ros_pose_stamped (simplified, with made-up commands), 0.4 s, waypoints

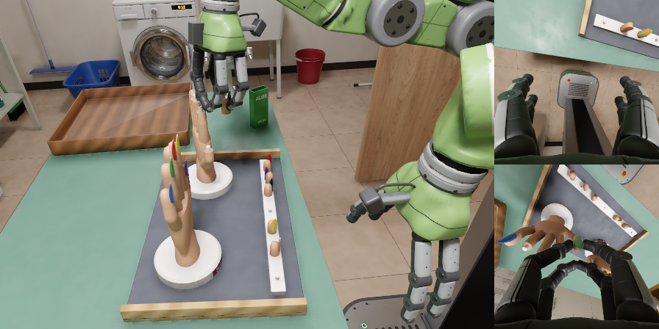R 558 -109 1094, 11 8 -99, -55 83 1, 10, tips 19 -11 146, 18 15 145, -18 5 145, -18 -4 145. L 339 167 987, 14 -10 -99, 14 -98 12, 126, tips 18 74 147, 18 -74 147, -18 -74 147, -18 74 147. Base. Camera 543 454 1366, -5 -81 -59, -100 8 -3
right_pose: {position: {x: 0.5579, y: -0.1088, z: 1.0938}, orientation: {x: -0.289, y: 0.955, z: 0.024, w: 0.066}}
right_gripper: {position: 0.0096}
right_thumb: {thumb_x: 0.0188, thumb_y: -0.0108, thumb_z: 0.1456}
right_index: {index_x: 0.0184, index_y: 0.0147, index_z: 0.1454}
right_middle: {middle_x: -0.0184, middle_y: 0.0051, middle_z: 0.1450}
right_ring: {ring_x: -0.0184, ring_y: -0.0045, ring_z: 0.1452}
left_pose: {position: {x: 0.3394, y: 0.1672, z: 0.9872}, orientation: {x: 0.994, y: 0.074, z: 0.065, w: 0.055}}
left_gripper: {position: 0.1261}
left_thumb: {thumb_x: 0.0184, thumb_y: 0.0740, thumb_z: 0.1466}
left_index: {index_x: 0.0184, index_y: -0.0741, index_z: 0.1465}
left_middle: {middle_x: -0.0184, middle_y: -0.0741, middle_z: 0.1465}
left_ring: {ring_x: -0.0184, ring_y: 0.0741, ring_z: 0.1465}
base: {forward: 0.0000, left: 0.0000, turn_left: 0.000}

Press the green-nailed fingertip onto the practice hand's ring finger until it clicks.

right_pose: {position: {x: 0.5972, y: -0.1651, z: 1.1251}, orientation: {x: -0.288, y: 0.955, z: 0.022, w: 0.066}}
right_gripper: {position: 0.0000}
right_thumb: {thumb_x: 0.0187, thumb_y: 0.0120, thumb_z: 0.1332}
right_index: {index_x: 0.0184, index_y: -0.0178, index_z: 0.1272}
right_middle: {middle_x: -0.0184, middle_y: -0.0251, middle_z: 0.1250}
right_ring: {ring_x: -0.0184, ring_y: 0.0256, ring_z: 0.1251}
left_pose: {position: {x: 0.3393, y: 0.1669, z: 0.9869}, orientation: {x: 0.994, y: 0.074, z: 0.064, w: 0.055}}
base: {forward: -0.0001, left: -0.0001, turn_left: 0.000}
